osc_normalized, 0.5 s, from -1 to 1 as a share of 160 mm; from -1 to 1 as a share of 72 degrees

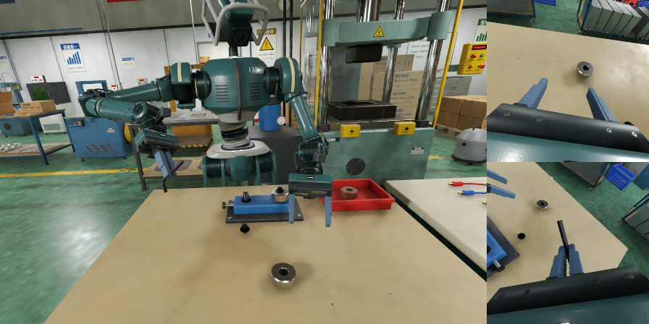R 500 -236 206, 70 30 -65, 65 -65 40, 7. L 607 101 85, 76 -30 -58, -37 -93 0, 76. Base. Camera 1091 -116 434, -93 11 -34, 14 99 -5

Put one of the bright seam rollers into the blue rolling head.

[0.000, 0.000, 0.000, 0.000, 0.000, 0.000, 1.00, 0.481, -0.520, -0.055, -0.001, -0.001, -0.049, -0.38, 0.000, 0.000, 0.000]
